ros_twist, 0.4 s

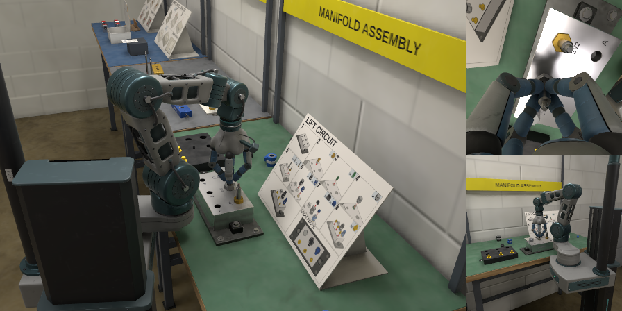R 179 -327 1010, 0 0 -100, 14 99 0, 10, tips 0 -14 156, 15 0 156, 0 15 157, -14 0 157. Base. Camera -922 -248 1701, 87 -7 -49, -7 -100 1

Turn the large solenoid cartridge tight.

twist: {linear: {x: 0.001, y: 0.002, z: 0.000}, angular: {x: 0.00, y: 0.02, z: -2.23}}
gripper: {position: 0.000}
thumb: {thumb_x: 0.000, thumb_y: 0.000, thumb_z: 0.000}
index: {index_x: 0.000, index_y: 0.000, index_z: 0.000}
middle: {middle_x: 0.000, middle_y: 0.000, middle_z: 0.000}
ring: {ring_x: 0.000, ring_y: 0.000, ring_z: 0.000}
cmd_vel: {linear: {x: 0.000, y: 0.000}, angular: {z: 0.000}}
